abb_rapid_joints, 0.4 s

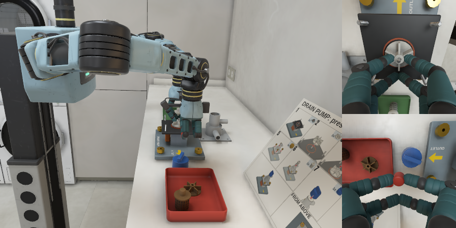R joints 107 48 -114 105 98 -76 -36, 469 -200 122, 0 0 -100, 0 100 0, 10, tips 19 -13 108, 19 13 108, -19 5 107, -19 -5 107. L joints 92 20 -98 95 91 -83 75, 449 20 111, 0 0 -100, -100 -2 0, 13, tips 19 15 131, 19 -15 131, -19 -7 128, -19 5 128. Torso joints 802. Base. Camera 377 -920 463, 4 94 -34, 100 -3 4
T_ROB_R: MoveAbsJ [106.9,48.0,-113.9,105.2,97.9,-76.3,-36.4], vmax, fine, tool0;
T_ROB_R: g_MoveTo 9.7;
T_ROB_R: Set_thumb [18.6,-13.1,107.7];
T_ROB_R: Set_index [18.6,12.7,107.7];
T_ROB_R: Set_middle [-18.6,5.3,107.0];
T_ROB_R: Set_ring [-18.6,-5.2,107.0];
T_ROB_L: MoveAbsJ [92.0,20.0,-97.6,94.7,91.1,-83.0,75.5], vmax, fine, tool0;
T_ROB_L: g_MoveTo 13.2;
T_ROB_L: Set_thumb [18.5,14.7,130.5];
T_ROB_L: Set_index [18.6,-14.7,130.8];
T_ROB_L: Set_middle [-18.6,-6.9,128.2];
T_ROB_L: Set_ring [-18.6,5.5,128.3];
Set_torso [802.2];
Set_base [0.0,0.0,0.0];

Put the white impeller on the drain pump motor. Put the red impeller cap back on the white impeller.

T_ROB_R: g_MoveTo 0.0;
T_ROB_R: Set_thumb [18.6,-6.7,103.6];
T_ROB_R: Set_index [18.6,2.9,100.7];
T_ROB_R: Set_middle [-18.6,-3.0,100.1];
T_ROB_R: Set_ring [-18.6,3.0,100.1];
T_ROB_L: MoveAbsJ [92.0,20.0,-97.6,94.7,91.1,-82.9,75.5], vmax, fine, tool0;
T_ROB_L: g_MoveTo 53.5;
T_ROB_L: Set_thumb [18.5,38.5,130.0];
T_ROB_L: Set_index [18.6,-37.1,130.4];
T_ROB_L: Set_middle [-18.6,-30.8,130.2];
T_ROB_L: Set_ring [-18.6,31.4,130.3];
Set_base [0.0,0.1,0.0];
